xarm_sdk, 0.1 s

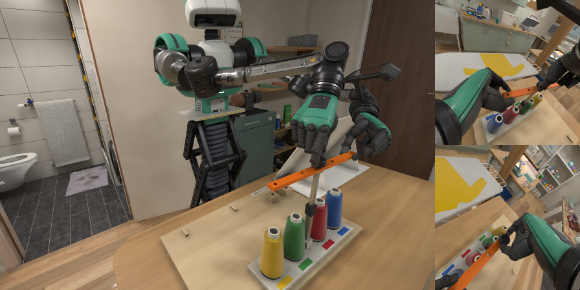R 625 -149 268, 0 1 -100, 29 -96 -1, 10, tips 15 29 124, 15 64 125, 7 45 63, -10 41 57, -22 41 51. L 640 -29 253, -16 -80 -58, -98 19 0, 5, tips 17 -33 125, 16 -61 126, 7 -45 63, -10 -43 56, -22 -42 51. Base. Camera 842 -545 464, -78 51 -36, 56 83 -5
right.set_servo_cartesian([624.8, -149.3, 268.2, -179.5, 0.0, 16.7])
right.set_gripper_position(90)
right.move_thumb(14.7, 28.9, 123.5)
right.move_index(15.1, 63.6, 124.8)
right.move_middle(6.7, 44.5, 62.9)
right.move_ring(-10.0, 41.4, 56.6)
right.move_little(-21.7, 41.5, 51.1)
left.set_servo_cartesian([639.6, -28.8, 252.7, -179.8, -54.8, -101.3])
left.set_gripper_position(40)
left.move_thumb(17.1, -33.5, 124.6)
left.move_index(16.2, -61.0, 125.7)
left.move_middle(6.6, -45.1, 62.7)
left.move_ring(-10.2, -42.7, 55.5)
left.move_little(-22.0, -42.1, 51.0)
base.move(0.0, 0.0, 0.0)

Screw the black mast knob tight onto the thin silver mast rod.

right.set_servo_cartesian([623.4, -148.5, 267.9, -179.9, 0.3, 14.4])
right.set_gripper_position(0)
right.move_thumb(20.2, 60.6, 110.8)
right.move_index(21.3, 33.8, 111.5)
right.move_middle(6.6, 44.3, 63.5)
right.move_ring(-10.0, 43.3, 55.7)
right.move_little(-21.3, 41.5, 50.9)
left.set_servo_cartesian([638.6, -30.7, 252.8, -179.8, -54.8, -101.5])
left.set_gripper_position(0)
left.move_thumb(18.1, -50.7, 119.1)
left.move_index(18.3, -44.4, 119.8)
left.move_middle(6.6, -45.2, 62.7)
left.move_ring(-10.3, -42.9, 55.2)
left.move_little(-21.6, -42.0, 51.0)
base.move(0.2, 0.0, 0.0)
